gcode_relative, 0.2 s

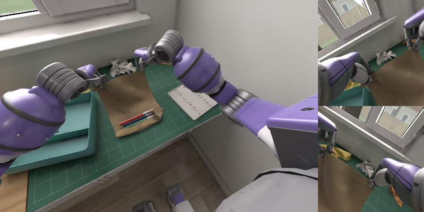R 585 -125 132, 18 15 -97, 95 21 21, 0, tips 12 44 125, 17 53 126, 6 45 63, -11 43 55. L 564 50 132, 21 -15 -97, -98 2 -22, 0, tips 15 -42 125, 25 -46 124, 7 -48 126, -10 -43 56. Base. Head -23 56. Camera 152 -28 499, 51 -22 -83, -40 -92 0

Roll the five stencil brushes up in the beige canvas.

T1 G91 G1 X-20.3 Y-1.8 Z12.1 A0.6 B-2.6 C0.4 S0.5
T2 G91 G1 X-18.8 Y-1.9 Z12.3 A-0.1 B-2.9 C0.1 S0.4
